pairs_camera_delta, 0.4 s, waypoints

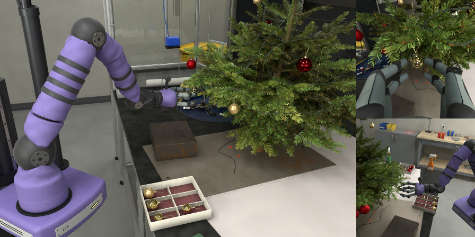R 52 -93 1349, 84 -9 53, 53 34 -78, 34, tips 18 -25 147, 18 26 147, -18 25 147, -18 -25 147. Camera 767, 0 -91 -40

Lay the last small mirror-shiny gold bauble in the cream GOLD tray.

position x=+7 y=+1 z=+1 rotation rx=+0.0 ry=-1.0 rz=+0.2 grip=-27 thumb thumb_x=+0 thumb_y=+14 thumb_z=-4 index index_x=+0 index_y=-16 index_z=-4 middle middle_x=+0 middle_y=-18 middle_z=-4 ring ring_x=+0 ring_y=+17 ring_z=-4
